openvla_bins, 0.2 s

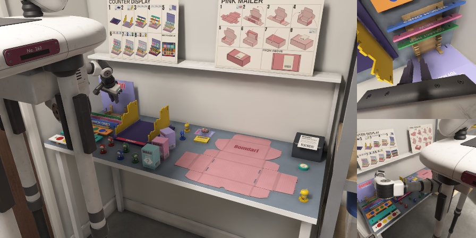R -349 -103 1675, 7 63 78, -87 -35 35, 18. Base. Camera 737, -4 -91 -41

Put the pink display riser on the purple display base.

117 137 137 118 178 158 42 128 128 128
